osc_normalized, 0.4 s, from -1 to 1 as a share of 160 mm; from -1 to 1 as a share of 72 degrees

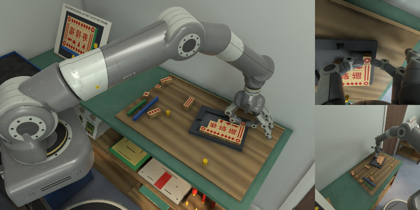R 777 -55 42, 3 -5 -100, 57 -82 6, 16, tips 0 -22 158, 30 108 169, 0 18 160, -30 108 169. Camera 124 -485 805, 36 64 -68, 87 -49 0

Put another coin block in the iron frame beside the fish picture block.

[-0.005, -0.011, 0.000, 0.000, 0.000, 0.000, 0.75, 0.000, -0.026, 0.007, 0.000, 0.000, 0.000, 0.000, 0.035, 0.015, 0.000, 0.000, 0.000]
